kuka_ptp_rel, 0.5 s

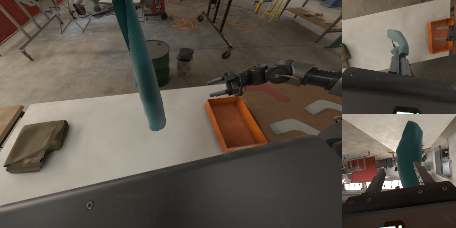R joints 83 74 -102 105 -22 35 53, 498 -311 336, 22 86 -46, -97 21 -8, 70. L joints 152 -1 -120 71 -71 58 -45, 518 31 722, 23 -13 -97, -48 -88 0, 3. Torso joints 917. Base. Head -12 58. Camera 118 -14 778, 52 -11 -85, -21 -98 0

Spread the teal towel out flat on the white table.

R: PTP_REL {A1 0.03, A2 -0.04, A3 0.02, A4 0.10, A5 -0.03, A6 -0.14, A7 0.07}
L: PTP_REL {A1 -0.01, A2 0.18, A3 0.05, A4 0.15, A5 -0.01, A6 -0.09, A7 0.00}
L: GRIP(0.4)
